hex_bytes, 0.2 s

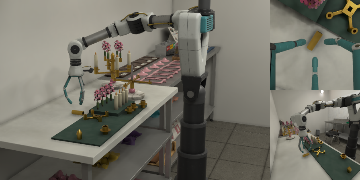R -311 653 2168, 1 100 0, -37 0 -93, 52, tips 0 -32 200, 28 16 199, -29 17 199. Base. Camera 728, 0 26 97, 100 0 0

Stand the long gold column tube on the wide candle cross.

7FC8018C98037FD828B2C800800800800800800800800800800800800
